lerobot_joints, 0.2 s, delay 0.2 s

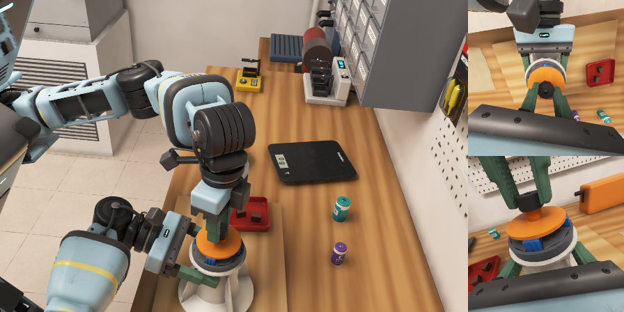R joints 113 3 -91 100 7 -95 -88, 596 74 101, 96 3 -26, 3 -100 -1, 79. L joints 141 10 -88 59 -76 105 -142, 595 74 192, -1 1 -100, 22 98 1, 29. Torso joints 353. Base. Camera 703 -403 729, -15 78 -61, 97 23 5
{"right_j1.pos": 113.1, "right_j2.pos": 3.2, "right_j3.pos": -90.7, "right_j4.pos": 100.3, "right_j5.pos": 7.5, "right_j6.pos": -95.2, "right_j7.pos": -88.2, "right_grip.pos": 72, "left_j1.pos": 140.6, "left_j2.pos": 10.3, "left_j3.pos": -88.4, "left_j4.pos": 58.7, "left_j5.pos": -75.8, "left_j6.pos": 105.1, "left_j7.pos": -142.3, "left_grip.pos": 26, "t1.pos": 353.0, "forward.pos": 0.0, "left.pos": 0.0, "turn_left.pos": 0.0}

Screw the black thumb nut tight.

{"right_j1.pos": 113.2, "right_j2.pos": 3.1, "right_j3.pos": -90.9, "right_j4.pos": 100.3, "right_j5.pos": 7.4, "right_j6.pos": -95.2, "right_j7.pos": -88.3, "right_grip.pos": 64, "left_j1.pos": 140.0, "left_j2.pos": 10.3, "left_j3.pos": -87.2, "left_j4.pos": 58.7, "left_j5.pos": -76.4, "left_j6.pos": 105.4, "left_j7.pos": -154.9, "left_grip.pos": 0, "t1.pos": 352.9, "forward.pos": -0.1, "left.pos": 0.0, "turn_left.pos": 0.0}
